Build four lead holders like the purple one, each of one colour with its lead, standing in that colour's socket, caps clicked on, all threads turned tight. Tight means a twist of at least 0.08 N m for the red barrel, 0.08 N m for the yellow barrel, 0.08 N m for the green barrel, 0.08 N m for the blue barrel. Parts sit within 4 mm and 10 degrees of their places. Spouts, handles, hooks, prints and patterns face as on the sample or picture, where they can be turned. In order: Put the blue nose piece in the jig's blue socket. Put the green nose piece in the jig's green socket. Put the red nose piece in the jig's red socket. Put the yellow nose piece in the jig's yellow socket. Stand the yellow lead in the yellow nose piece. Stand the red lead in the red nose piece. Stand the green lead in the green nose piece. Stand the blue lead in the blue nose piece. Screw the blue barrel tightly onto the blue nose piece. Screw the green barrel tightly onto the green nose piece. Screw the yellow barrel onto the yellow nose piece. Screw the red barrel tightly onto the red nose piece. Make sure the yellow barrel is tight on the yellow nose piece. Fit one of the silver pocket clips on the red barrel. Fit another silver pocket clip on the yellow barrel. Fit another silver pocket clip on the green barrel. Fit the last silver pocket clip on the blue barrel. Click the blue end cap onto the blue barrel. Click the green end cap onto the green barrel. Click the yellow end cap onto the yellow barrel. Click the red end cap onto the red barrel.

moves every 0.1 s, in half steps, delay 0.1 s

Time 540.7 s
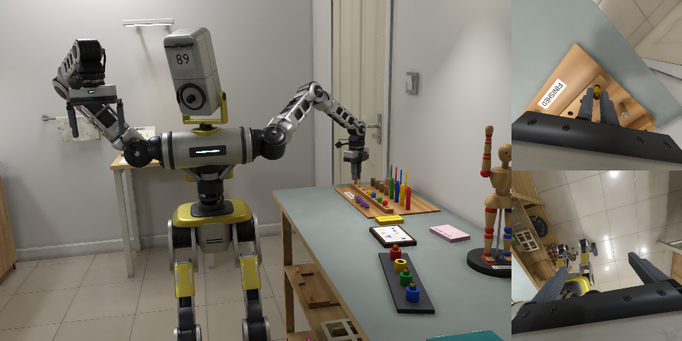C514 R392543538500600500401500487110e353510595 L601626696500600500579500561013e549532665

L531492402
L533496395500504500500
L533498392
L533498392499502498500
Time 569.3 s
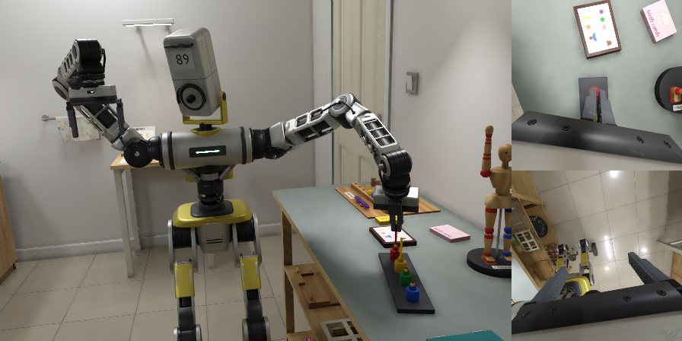C514 R392543538500600500401500487110e353510595 L590616525514593534593500462004e566539572

hold
hold
L500502500500500500513
hold
hold
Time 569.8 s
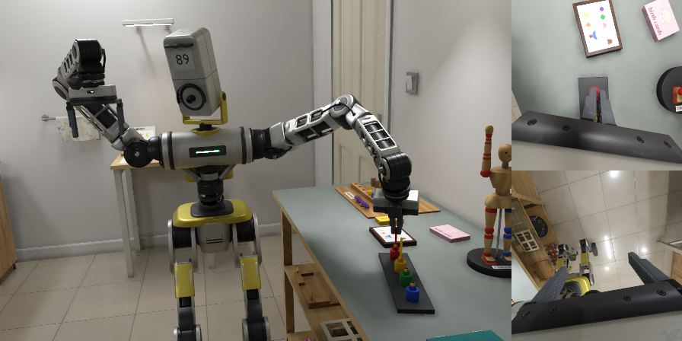C514 R391543538500600500401500487110e353510595 L590617525514593534593500462009e566539572

hold
hold
hold
L500480500
L501460502500502500500
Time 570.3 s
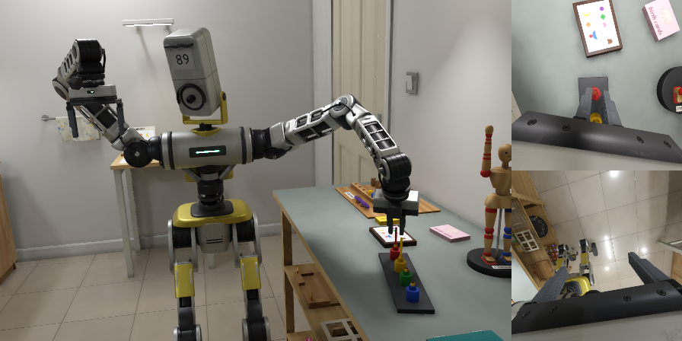C514 R392543538500600500401500487110e353510595 L590617525514593534593500462017e566539572

L506454521500504500500
L514460545500508500500
L522472575500508500500
L528486594500506500500
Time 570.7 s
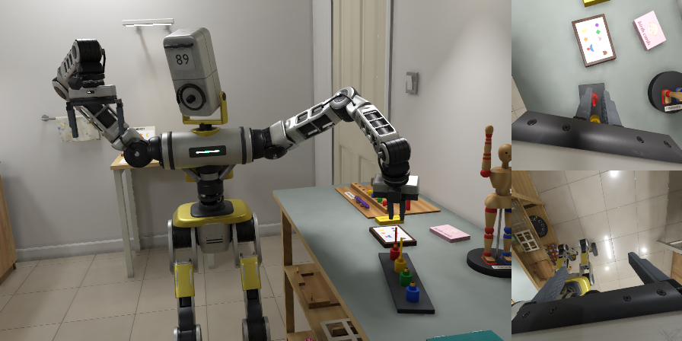C514 R391543537500600500401500487110e353510595 L592608532515593533591500459017e568534578

L530496602501506502500e542506608
L531498604503508500500
L531500604502508499500e522510606
L529500605502508499500e503492598
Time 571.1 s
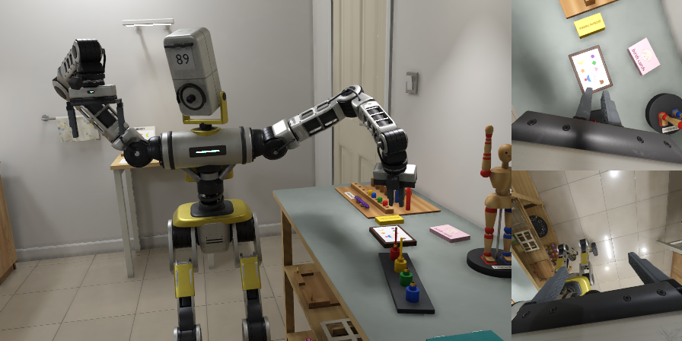C514 R392543538500600500401500487110e353510595 L599607554517593532589500454017e576535601

L529500605503508500500e490482591
L532498605503508500500e481480588
L533498607500508500500e475478586
L532498608500508500500e465472578
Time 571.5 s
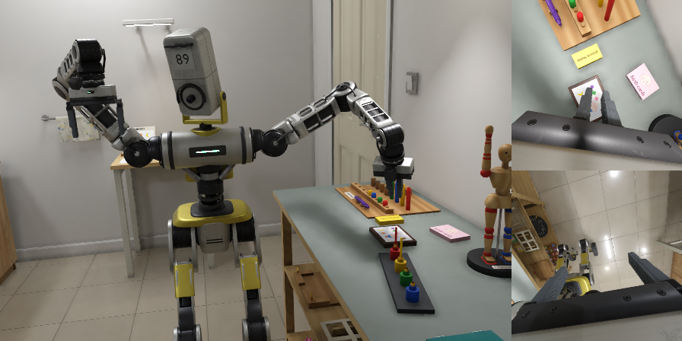C514 R391543538500600500401500487110e353510595 L605607576519593531585500448017e575532622

L531498607502508499500
L529498605502508499500
L531498604502508499500
L531500604501508502500
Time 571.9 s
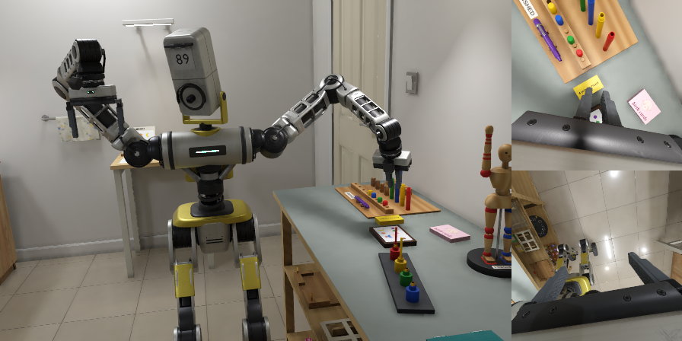C514 R391543538500600500401500487110e353510595 L611607599521593530582500443017e567526638

L531500604501508502500
L531498604502508499500
L529498605502508499500
L529498605500508500500
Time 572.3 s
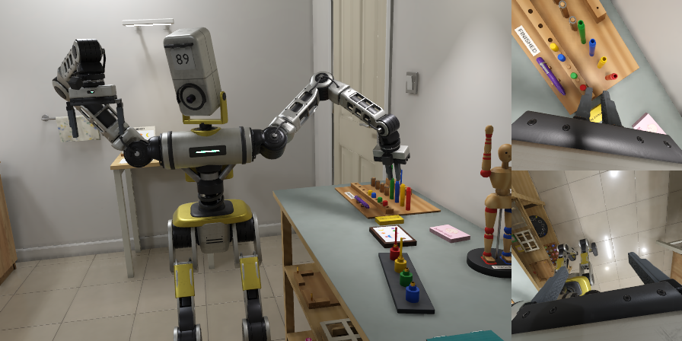C514 R392543538500600500401500487110e353510595 L618607622523593529578500437017e559524649

L531498604500508500500
L531500604502508499500
L530500602502508499500
L530498602500510500500
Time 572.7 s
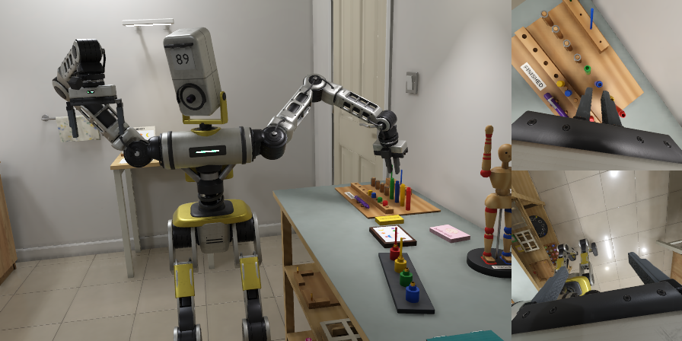C514 R391543538500600500401500487110e353510595 L625607645525593527574500433017e552526658

L531498604500510500500
L531500604502508499500
L530500602503508500500
L530500602501508502500
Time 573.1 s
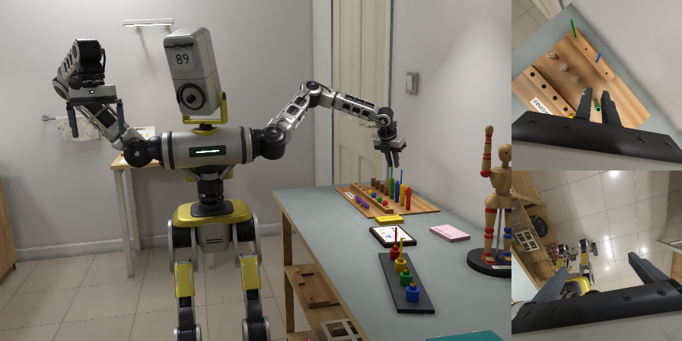C514 R391543538500600500401500487110e353510595 L632607667527593526569500428017e549532665

L530500602500508500500
L530500602502508499500
L530502600502508499500
L528504591500508500500
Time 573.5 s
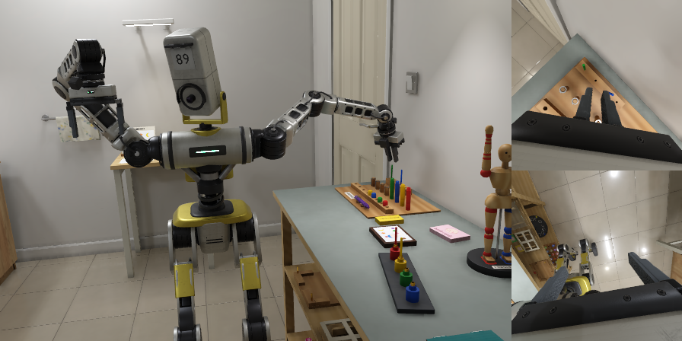C514 R391543538500600500401500487110e353510595 L638607690528593524565500424017e551541669

L520510569500506500500
L513512544502504499500
L508508522
hold
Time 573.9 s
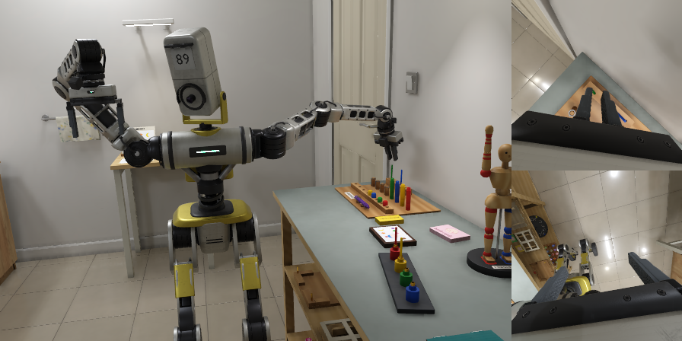C514 R392543538500600500401500487110e353510595 L642609703529593523562500421017e557552668

hold
hold
hold
L499512498
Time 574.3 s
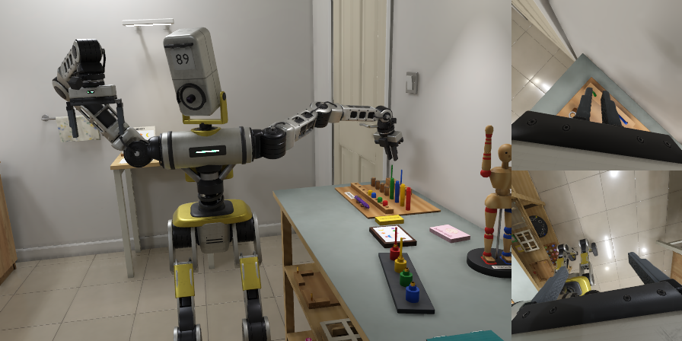C514 R391543538500600500401500487110e353510595 L642609703529593523562500421017e558552668

L500526497500502500500
L500536497
L502536499
L500530500
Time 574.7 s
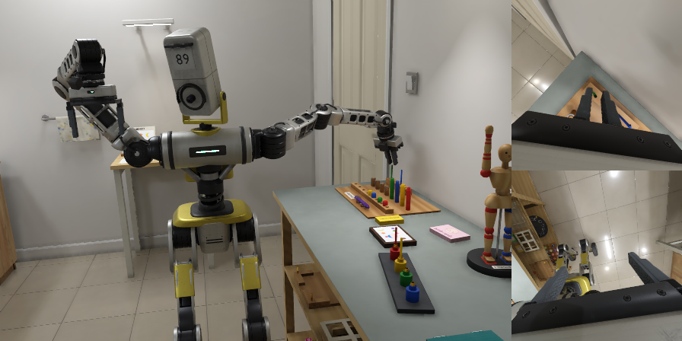C514 R392543538500600500401500487110e353510595 L642615703529593523561500421017e558554668

L500520500
L500510500
L500504500
hold
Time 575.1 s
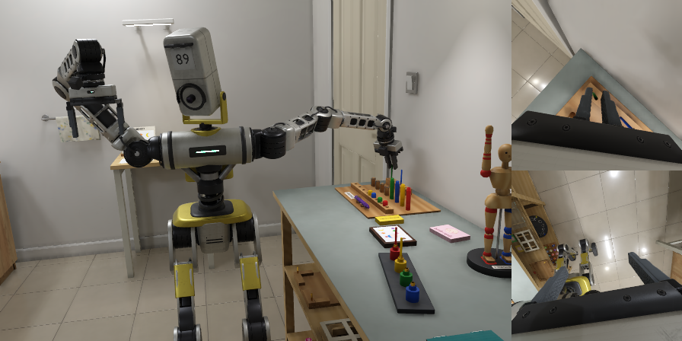C514 R392543538500600500401500487110e353510595 L642619703529593523561500421017e558557669

L500500500500500500483
hold
hold
hold
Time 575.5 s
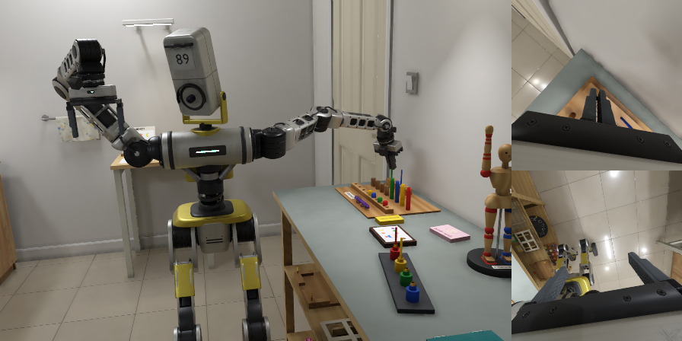C514 R391543538500600500401500487110e353510595 L642619703529593523561500421004e558557669

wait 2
L500478497
L500456497
L500444500500496500500
L499438498500490500500
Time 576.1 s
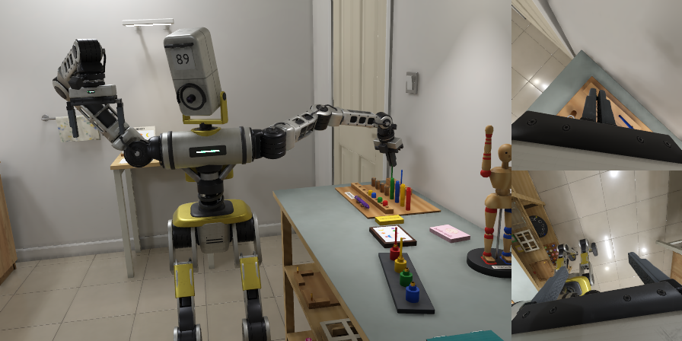C514 R392543538500600500401500487110e353510595 L642614703529593523561500421004e558554668

L494424489500474500500
L488412476500456500500
L481422443500442500500
L473444411500438500500
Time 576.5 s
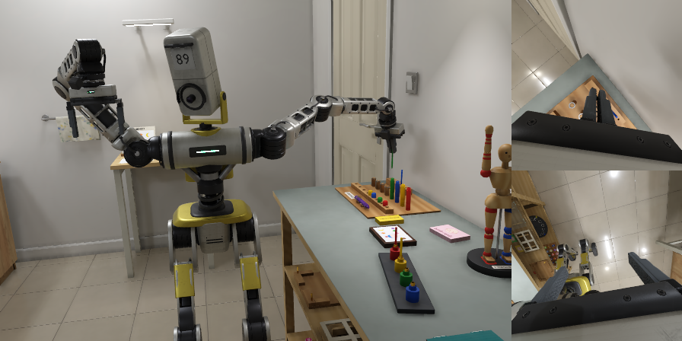C514 R391543538500600500401500487110e353510595 L641598700524593528575500434004e558544665

L467470393500440500500
L463490386500444500500e498448463
L464500380498446501500
L465502379497448500500
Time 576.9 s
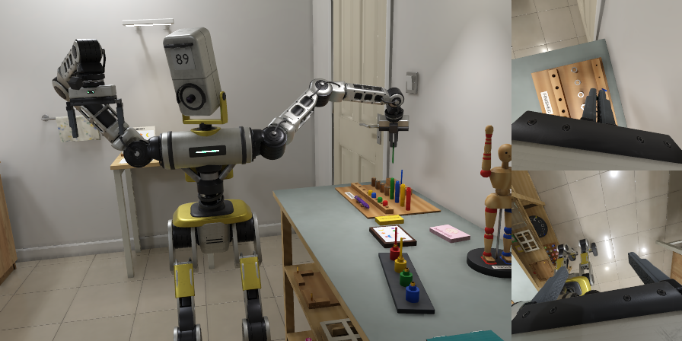C514 R391543538500600500401500487110e353510595 L634590678510593537596500473004e557530656

L465502379499448498500
L464502380500448500500
L465502379498448501500
L467502377497446500500
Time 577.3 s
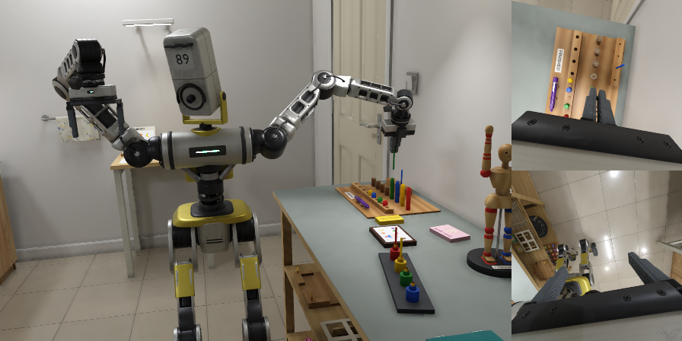C514 R391543538500600500401500487110e353510595 L626590652496592538599500511004e560522645

L465500376499446498500
L464500377500448500500
L465500376498448501500
L465502376497448500500
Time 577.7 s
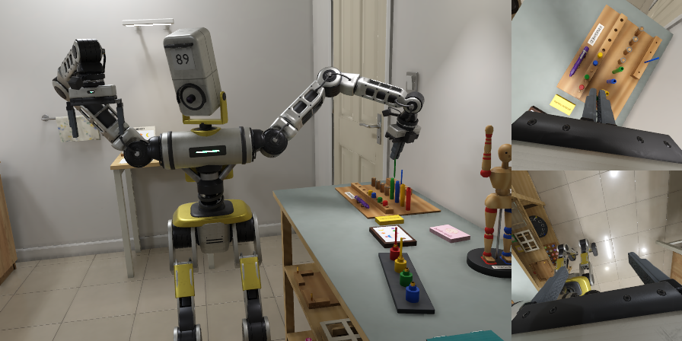C514 R391543538500600500401500487110e353510595 L618590626482592534587499549004e564520633

L468502376497448500500
L468500376499448498500
L467500375500446500500
L467500375498446501500
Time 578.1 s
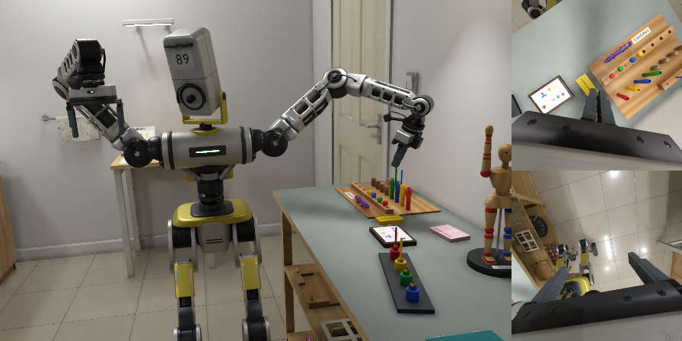C514 R392543538500600500401500487110e353510595 L611590599471593524563499578004e567521622

L470500375497448500500
L471498374499448498500
L470498372499448498500e498500437
L470498372497446500500e492498437
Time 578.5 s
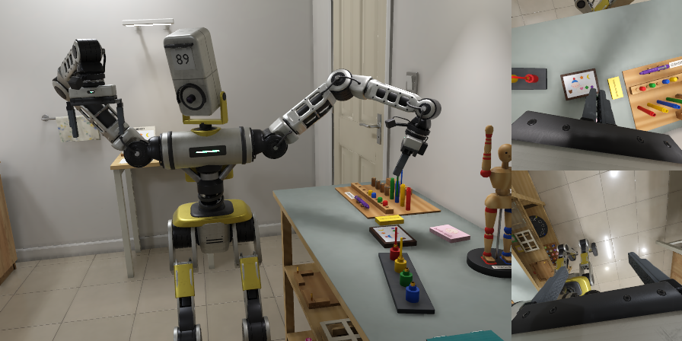C514 R392543538500600500401500487110e353510595 L604590572463592512528499596004e569522610

L473498372496446498500
L474498371497448497500
L473498372499448498500e494514445
L473498372499448498500e499520454
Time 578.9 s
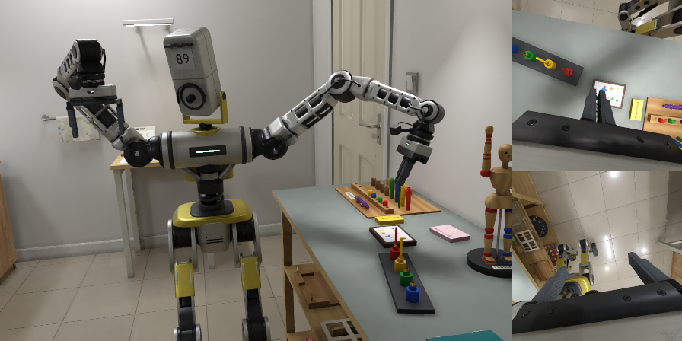C514 R392543538500600500401500487110e353510595 L597590545462593497489499599004e567522595

L476498373497446500500e499524454
L474498371496446498500e494524448
L474498371497448497500e490528444
L476500373497448497500e486532436
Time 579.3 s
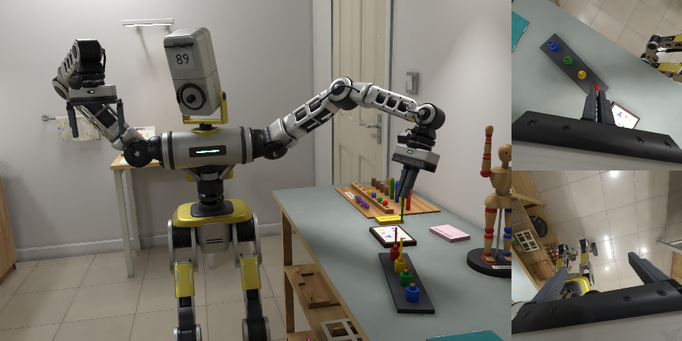C514 R392543538500600500401500487110e353510595 L590591517466592483452499588004e567528584

L479516380499446498500e485538440
L483534395497450500500e483538441
L490546428496468498500e486532457
L497546461e494528474
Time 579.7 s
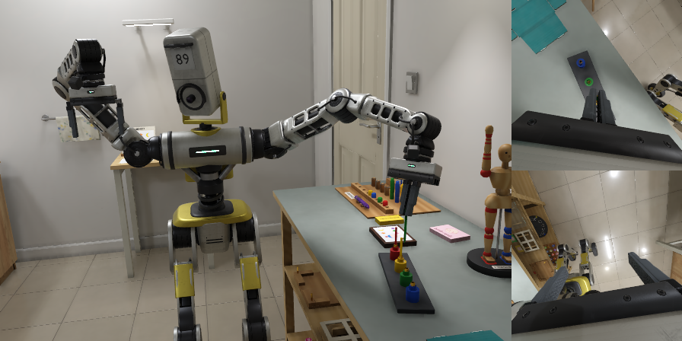C514 R392543538500600500401500487110e353510595 L585595492475593472423498564004e563536570

L502532483
L503518495
L502508499
hold
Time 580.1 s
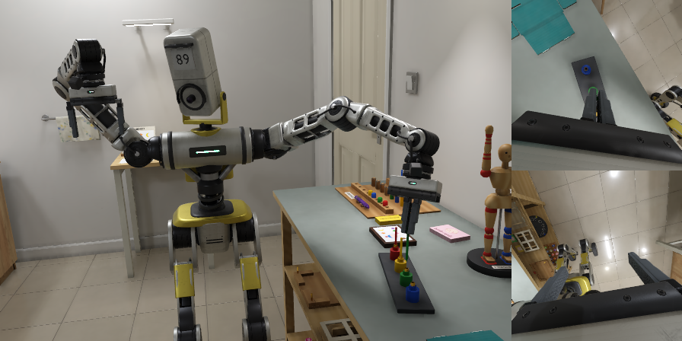C514 R392543538500600500401500487110e353510595 L584603487477593470420500560004e563540566

hold
hold
hold
L501514502
L501528502502500499500
